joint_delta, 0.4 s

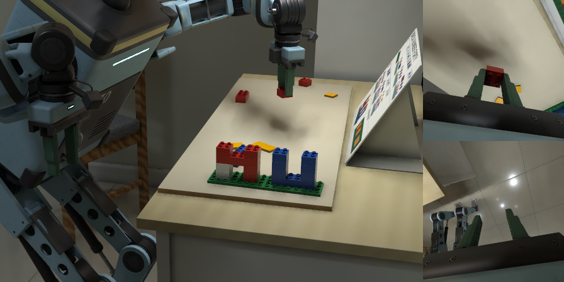R joints 142 101 -82 131 -74 113 -147, 293 -455 971, -1 0 -100, 0 -100 0, 46. L joints 139 63 -100 115 -81 92 -85, 462 316 912, 0 0 -100, 69 -72 0, 30. Torso joints 328. Base. Camera 956 -1356 1436, -36 86 -36, 92 39 0

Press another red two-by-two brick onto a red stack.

R500501500500500500499500 L502354520519535477537470 B500500500
